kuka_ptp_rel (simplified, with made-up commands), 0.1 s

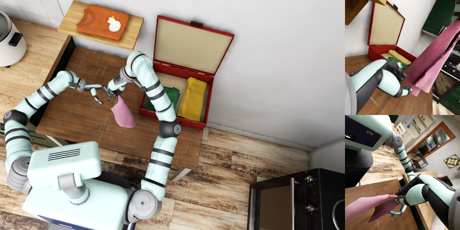R joints 104 28 -28 68 161 -139 8, 478 4 1177, 4 3 -100, -50 86 1, 0, tips 12 32 105, 19 43 106, 4 39 104. L joints 59 55 -36 89 150 -72 34, 512 99 986, -60 -71 -37, -78 62 7, 25, tips 13 -21 104, 18 -58 105, 4 -59 105. Torso joints 187. Base. Camera 75 -221 2036, 40 -2 -92, 23 -96 12

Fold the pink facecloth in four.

L: PTP_REL {A1 1.69, A2 -1.11, A3 -1.05, A4 -1.36, A5 0.36, A6 -2.19, A7 0.18}
L: GRIP(24.7)
